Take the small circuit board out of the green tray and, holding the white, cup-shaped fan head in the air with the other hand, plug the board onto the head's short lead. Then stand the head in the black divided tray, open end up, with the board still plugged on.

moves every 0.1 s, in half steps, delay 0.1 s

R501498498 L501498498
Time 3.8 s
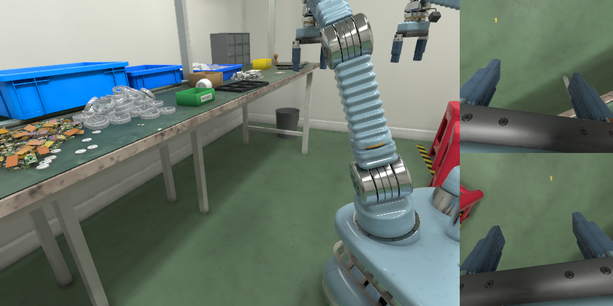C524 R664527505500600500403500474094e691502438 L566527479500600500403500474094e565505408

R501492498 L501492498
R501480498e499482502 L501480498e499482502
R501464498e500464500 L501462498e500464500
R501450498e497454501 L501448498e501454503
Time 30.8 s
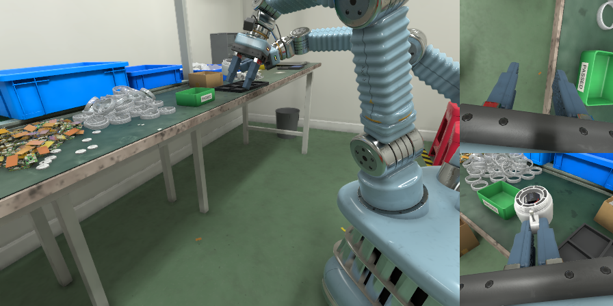C524 R506523487406532487479479595011e627512450 L505531437457588482420472554048e563484375

L583508476499500513500
L560504483499498508500
L535500491498498504500
hold
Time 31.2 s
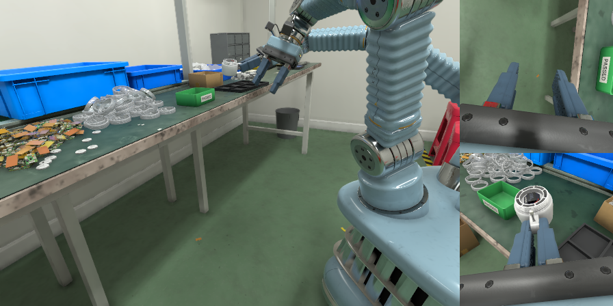C524 R506523487406532487479479595011e627512450 L522533433448583482424464554048e567485365

hold
hold
R512496499 L499516502503494499500
R523496502 L498538505507488499500
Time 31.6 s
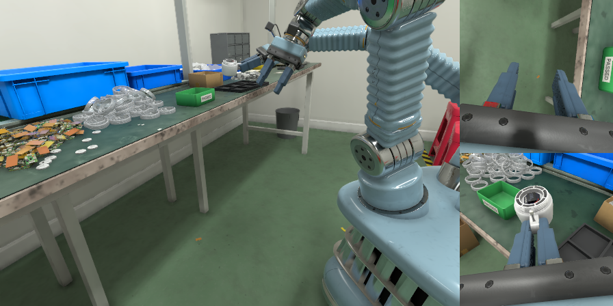C524 R506523487406532487479479595011e627512450 L524533432447583481424464554048e567485364

R536494503 L496566509512482499500
R545496503 L492584512516478498500
R554498502 L491596516518474499500
R562498504 L491598516518472499500
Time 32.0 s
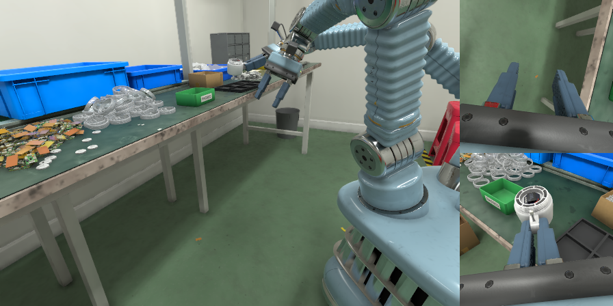C524 R513523488406532487479478595011e633506449 L522546434450585481418461542048e566484368

R567496506 L490600517519472497500
R568496505 L489600515519472497500
R566498504 L491602516519470497500
R567498506e545470492 L490602517518472499500
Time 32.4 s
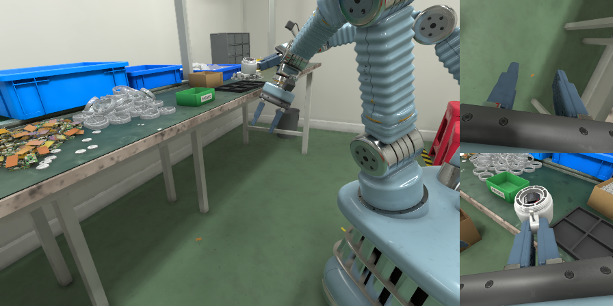C524 R525523489406532487479478595011e644497448 L520567438455587482411458520048e563483377

R567496506 L490600517520472500500
R566496504 L490600517521472498500
R567496506 L488600517521472498500
R566496506 L488600517518472499500
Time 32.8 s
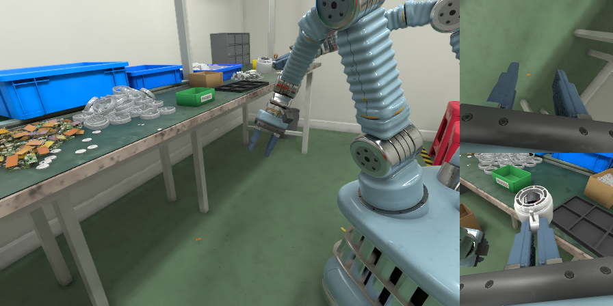C524 R539523491406532487479478595011e654490447 L517589441459590485409458495048e557484391

R557496504 L490596517518474499500
R549498503 L490592517518474499500
R538498504 L492574514516478498500
R528498502 L493550510511486500500
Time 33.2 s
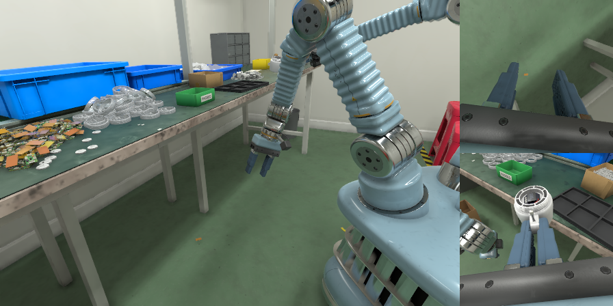C524 R551523492406532487479478595011e664487446 L515610445463592488412461472048e549490408

R518496499 L496524505506492501500
R507496499
L502496501
hold
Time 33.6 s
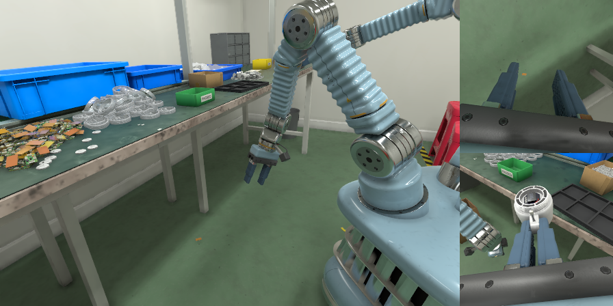C524 R555523492406532487479479595011e666486446 L514618446464593490415463464048e546493414

hold
hold
L500496500
R500496500 L498496499
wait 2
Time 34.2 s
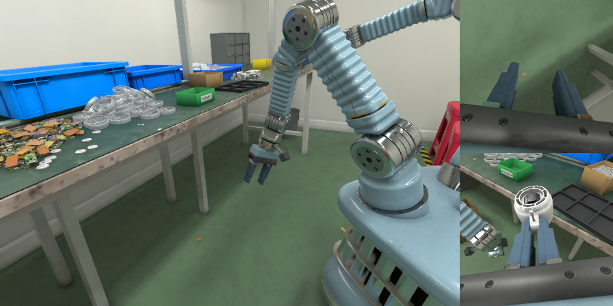C524 R554523492406532487479479595011e666486446 L514617446464593490414463464048e546493414

hold
R503500499 L502498501
R501506498e495510498 L502506501e499510502
R501516498e495522498 L502516501e500522500
R501526498e498532499 L501528498e500532500
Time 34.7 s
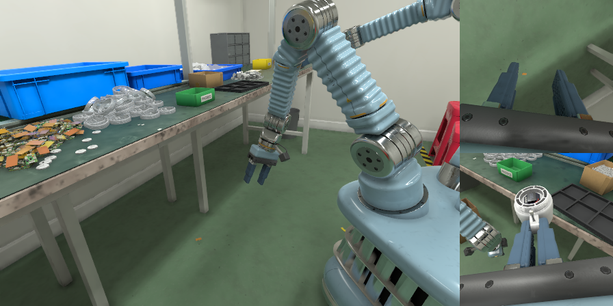C524 R554524493406532487479479595011e666486446 L514618446464593490414463464048e546494414

R504536500e499538502 L501534498e499540502
R503544499e499542502 L501544498e498546505
R501550498e498546504 L501550498e496550509
R503546499e498544504 L500548500e497548507
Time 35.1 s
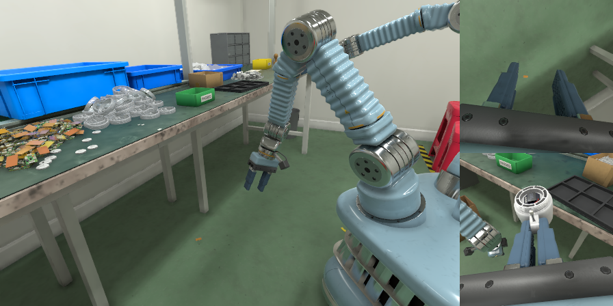C524 R554532492406532487479478595011e665494446 L514626446464593490414463464048e546502415

R503542499e499544502 L502542501e498546504
R503538499e498544499 L503538499e500544500
R501540498e497544501 L501538498e500544500
R501538498e500544500 L501538498e500544500
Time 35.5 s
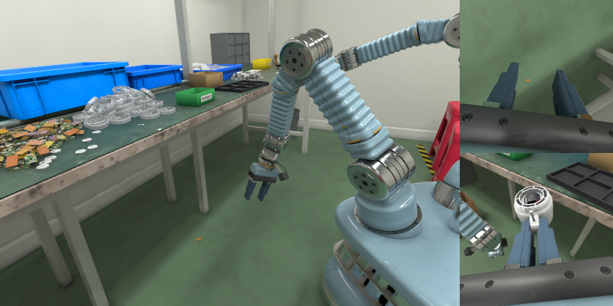C524 R554542493406532487479479595011e665503446 L514636446464593490414463464048e545511415

R503538499e499544502 L500540500e499544502
R503536499e500544500 L502538501e500544500
R503540499e498544499 L502540501e499544502
R501540498e497544501 L501540498e499544502
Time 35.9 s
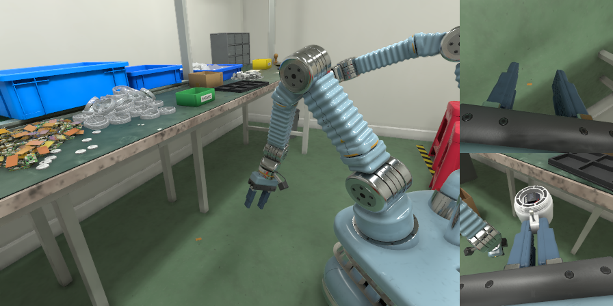C524 R554551493406532487479479595011e665512446 L514645446464593490414463464048e545520415

R501538498e499544502 L501538498e499542502
R503540499e499544502 L501538498e499544502
R503540499e499544502 L502540501e499544502
R501540498e499544502 L500540500e499544502
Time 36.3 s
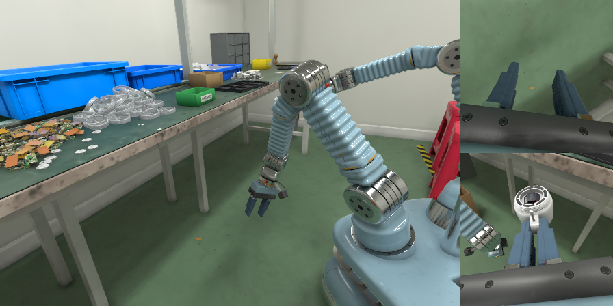C524 R554560492406532487479479595011e665521446 L514654446464593490414463464048e545529415

R501538498e497544501 L500540500e500544500
R503538499e498544499 L501538498e500544500
R503538499e497544501 L503538499e500544500
R503540499e499544502 L502538501e499544502
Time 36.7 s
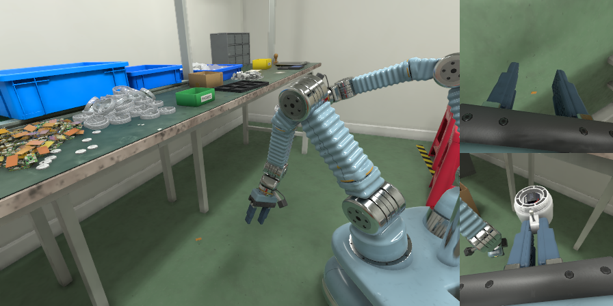C524 R554569492406532487479479595011e665530446 L514663446464593490414463464048e545538415

R501538498e499544502 L500538500e499544502
R500536500e499544502 L500536500e500542500
R500530500e498542499 L501530498e502538495
R503520499e499536497 L500520500e504532491
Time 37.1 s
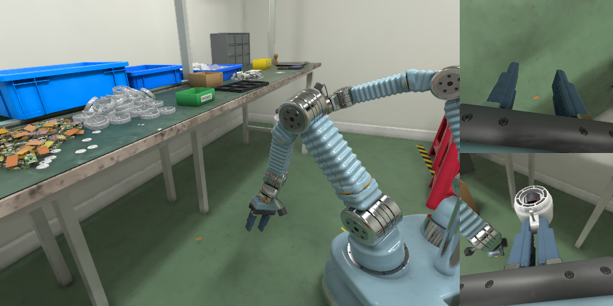C524 R554577492406532487479479595011e665539446 L514672446464593490414463464048e545547415

R503508499e501520498 L500510500e502518495
R503500499
hold
hold
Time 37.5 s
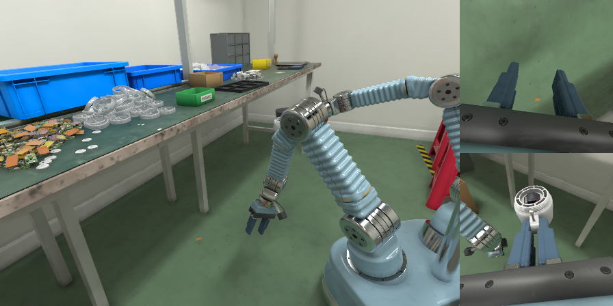C524 R554580492406532487479478595011e666544446 L514675446464593490414463464048e546551414

hold
L489508510503496499500
L473520525507490499500
L455534541512482499500
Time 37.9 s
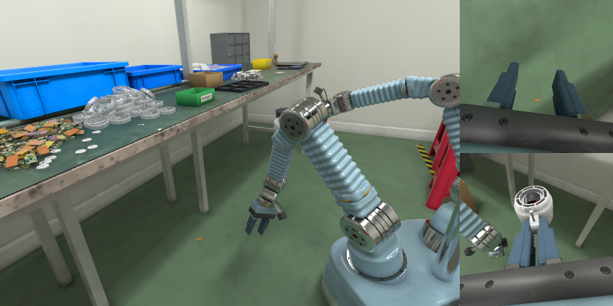C524 R554580492406532487479479595011e666543446 L513676447464593490415463463048e546551415

L442544555515476500500
L434550563518472499500
L432550564518472499500
L431552565520472500500
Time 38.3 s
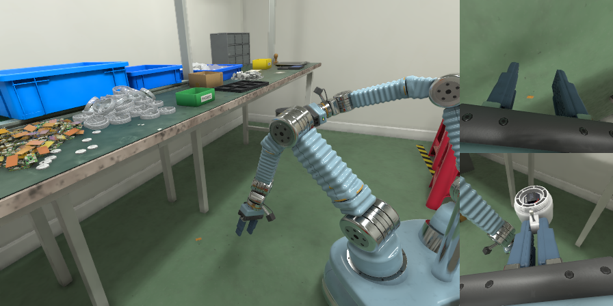C524 R554580492406532487479479595011e666543446 L502685457466594493422468447048e539560425

L430552567520472500500
L430552567520470500500
L431550565520472500500
L431552565520472500500
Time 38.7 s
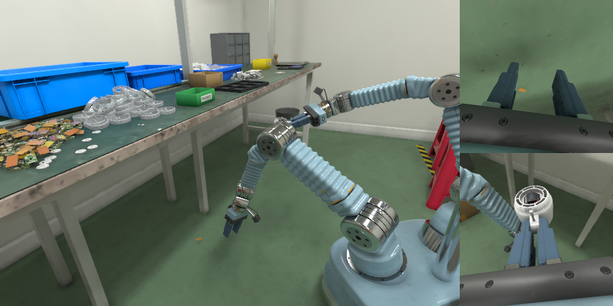C524 R554580492406532487479479595011e666543446 L487696470468595498434477428048e531574433

L428552566518472499500
L430552567518472499500
L431550565520472500500
L431550565520472500500
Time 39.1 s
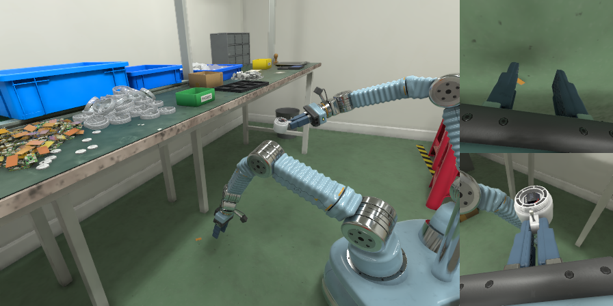C524 R554580492406532487479479595011e666543446 L473708484469595503450487414048e524593438

L433546562517474501500
L446538550515478500500
L462524535513484501500
L478510519
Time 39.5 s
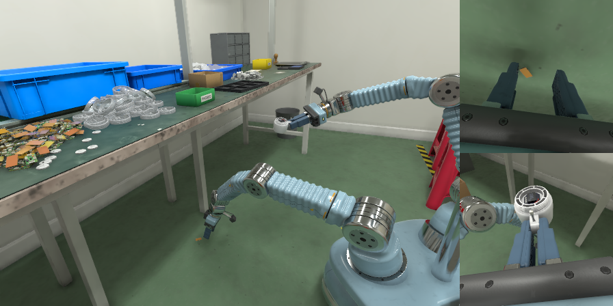C524 R554581492406532487479479595011e666543446 L460718496468595508467497406048e520615442

L491500509504498502500
hold
hold
L495500502501498507486
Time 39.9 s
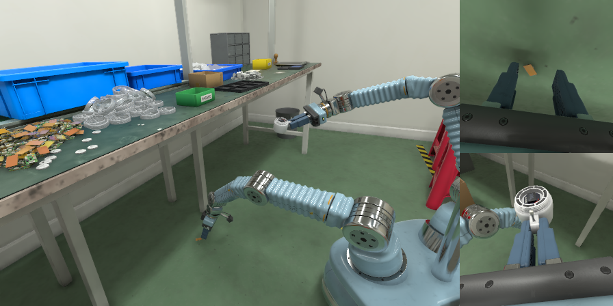C524 R554580492406532487479479595011e666543446 L457720498468594510470500404048e520620442

L486502507503496512500
L477508512506494520500
L470512513507494527500
L467514516508492532500
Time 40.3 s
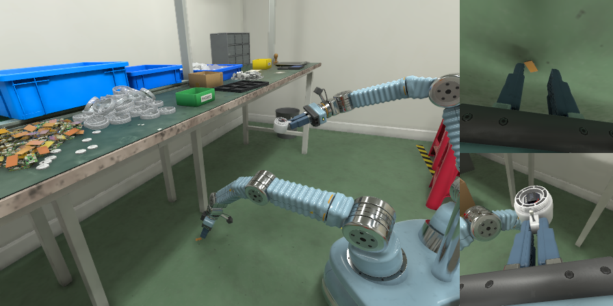C524 R554580492406532487479479595011e666543446 L454722499460591511473500404034e522622444

L464512517508492532500
L461512518509492533500
L464514517508492532500
L481520513505494522500
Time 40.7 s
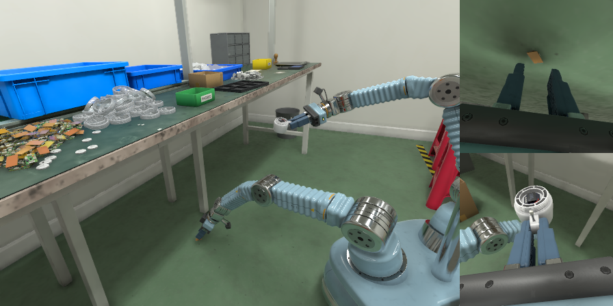C524 R554580492406532487479479595011e666543446 L447725502441580513478499402034e529630451

L493524506
L497514501
hold
L500496500
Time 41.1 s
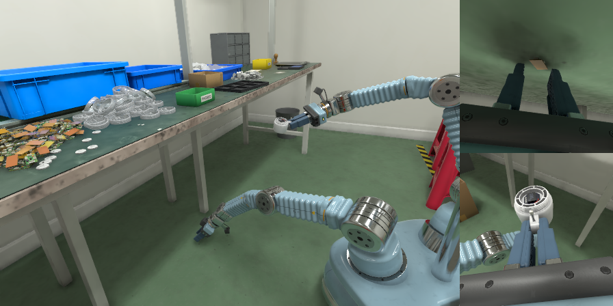C524 R554581492406532487479479595011e666543446 L444730504433573513481500402034e532642452

hold
hold
hold
L501500498502500501500
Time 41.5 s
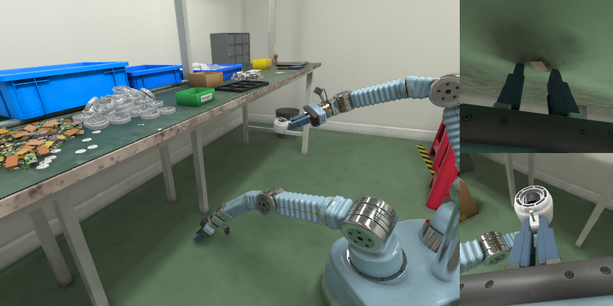C524 R554581492406532487479479595011e666543446 L444730504433573513481500402034e532642452

L501504498
L501508498
L498506499
L500496500
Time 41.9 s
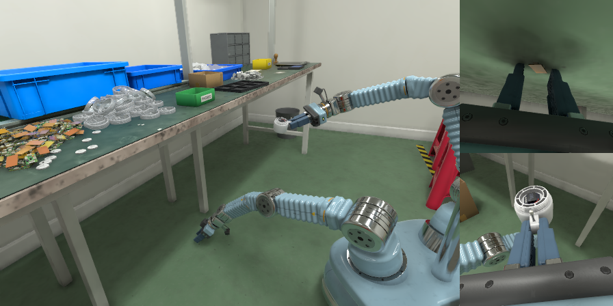C524 R554580492406532487479478595011e666543446 L444731504433573513481500402034e532643451

hold
hold
hold
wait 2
L500494500500502500497
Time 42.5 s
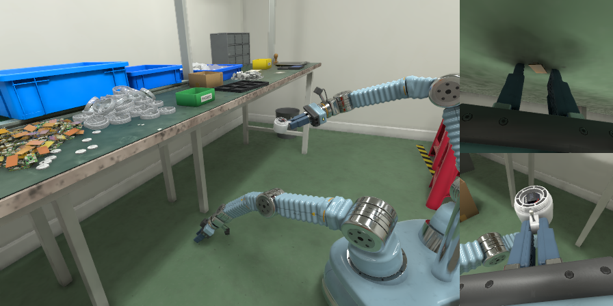C524 R554581492406532487479479595011e666543446 L444731504433573513481500402034e532643451

hold
L500494500500500500497
hold
L500494500502500501497
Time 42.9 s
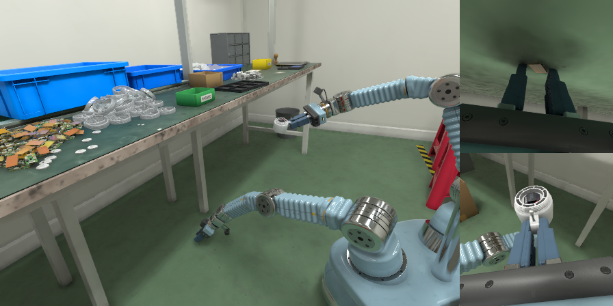C524 R554581492406532487479479595011e666543446 L444731504433573513481500402028e532643451

hold
L500494500500500500497
hold
L501496498499500502497
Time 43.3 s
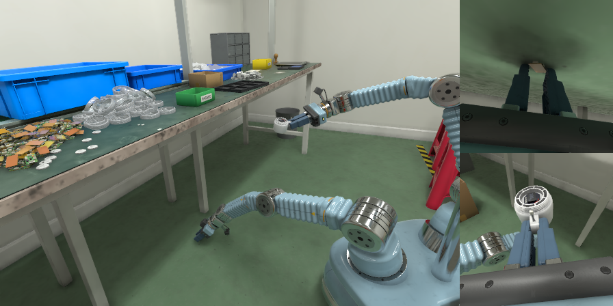C524 R554580492406532487479479595011e666543446 L444731504433573514481500402022e532643451

L503496499
L503496499500500500497
hold
L500494500500500500497
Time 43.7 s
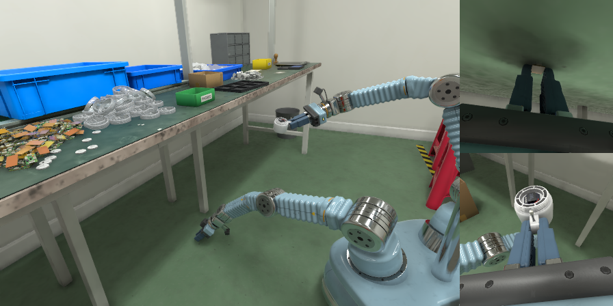C524 R554581492406532487479479595011e666543446 L444731504433573513481500402016e532643452

hold
L501496498500500500497
L501496498
hold
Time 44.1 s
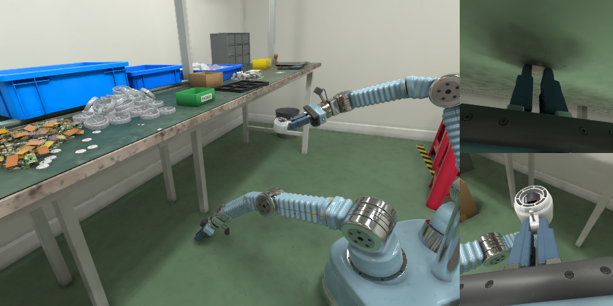C524 R554581492406532487479479595011e666543446 L444731504433573513481500402015e532643451

hold
L511482494502506501500
L524470487502514501500
L534474474500520500500
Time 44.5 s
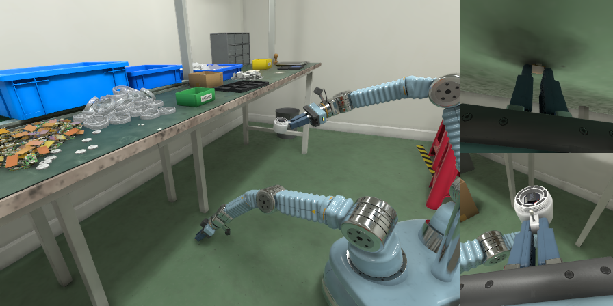C524 R554581492406532487479479595011e666543446 L445730504433573516478501403015e533640453

L542494464498524499500
L549498459498528499500e608518567
L550490457500532500500
L553488456501536503500
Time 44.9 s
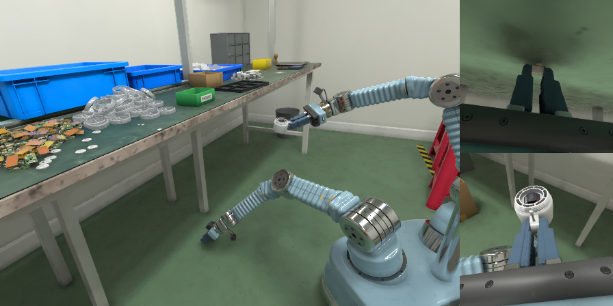C524 R554581492406532487479479595011e666543446 L455728497438573527460500408015e548633466

L556494455501538503500
L555498457499536502500e544536509
L552504458499534502500e531534503
L543512467500528500500e521532498
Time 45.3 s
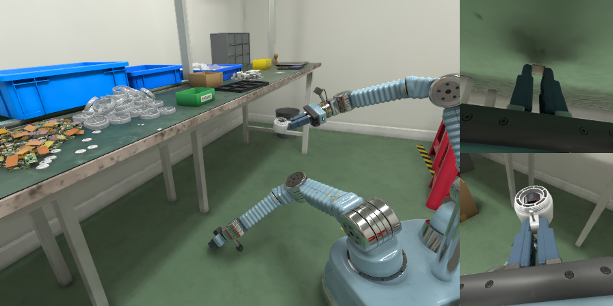C524 R554581492406532487479479595011e666543446 L466727488446573543438500422015e563640471

L530520476500518500500
L517518486500510500500
hold
L501500498500502500527
